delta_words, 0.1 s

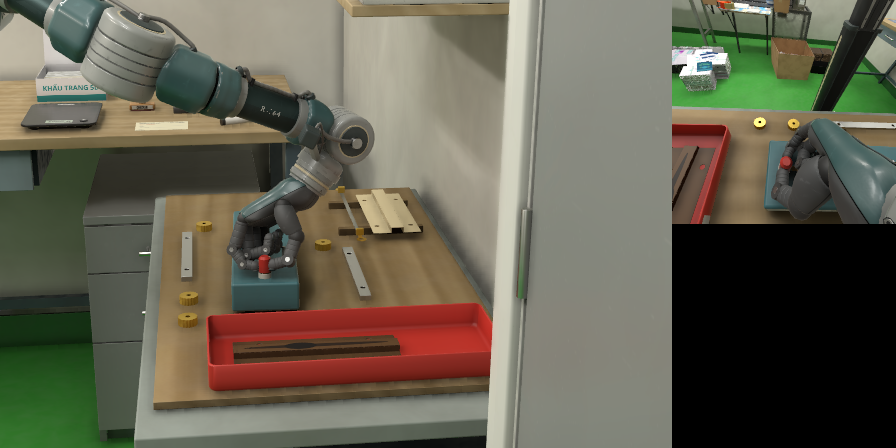R -97 561 1428, -1 88 -48, -97 11 23, 3, tips 18 34 106, 19 60 108, 7 44 67, -10 40 62, -21 39 56. Base. Camera 623, 0 32 95, 100 0 0

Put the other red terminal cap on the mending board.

R down 3 near 1 tipnear 8 tipleft 1 close 3t504526481i506472478m500500497r500500497l500500499 B500500500
